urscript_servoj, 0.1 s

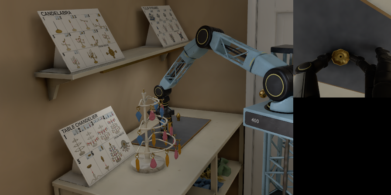R joints 99 67 15 74 -23 41 58, 59 -807 32, -1 -1 -100, -70 -72 2, 52, tips 0 -44 175, 30 105 171, 0 32 177, -30 105 171. Torso joints 652. Base. Camera 1264 747 788, -55 -79 -26, -81 58 -5
servoj([1.7221, 1.1743, 0.2644, 1.2859, -0.3928, 0.7214, 1.0209])
rq_move(167)
set_thumb([0.000, -0.044, 0.175])
set_index([0.030, 0.105, 0.171])
set_middle([0.000, 0.032, 0.177])
set_ring([-0.030, 0.105, 0.171])
set_torso([0.652])
set_base([0.000, 0.000, 0.0000])

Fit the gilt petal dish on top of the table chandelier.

servoj([1.7164, 1.1671, 0.2578, 1.2934, -0.3956, 0.7156, 1.0274])
rq_move(193)
set_thumb([0.000, -0.033, 0.174])
set_index([0.030, 0.098, 0.175])
set_middle([0.000, 0.019, 0.174])
set_ring([-0.030, 0.098, 0.175])
